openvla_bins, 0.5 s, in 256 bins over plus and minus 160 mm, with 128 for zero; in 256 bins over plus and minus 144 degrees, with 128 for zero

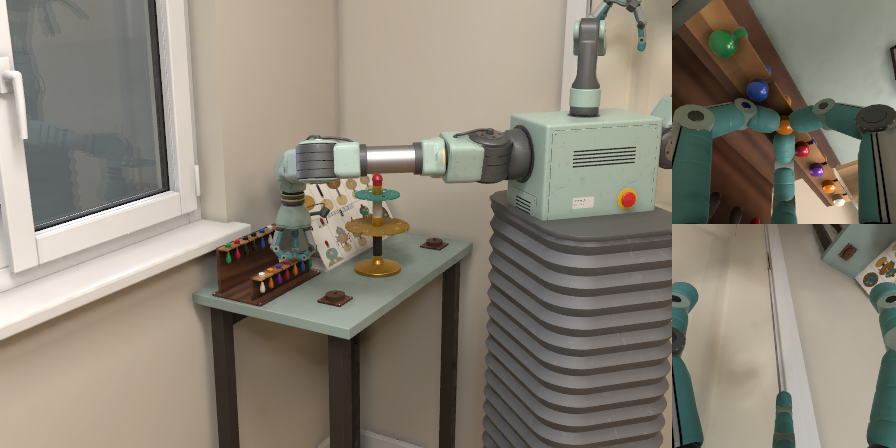R 649 -452 1926, -9 76 64, -84 -40 36, 142, tips 0 -82 147, 71 41 147, -71 41 147. L -106 92 2063, 1 96 28, 86 13 -50, 10, tips 0 14 131, 11 -6 131, -11 -6 131. Base. Camera 729, -2 -96 -28

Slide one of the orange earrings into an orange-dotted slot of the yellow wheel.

128 128 128 128 128 128 255 128 128 128 128 128 128 128 128 128 168 125 110 128 129 129 0 128 128 128 128 128 128 128 128 128 128 128 128
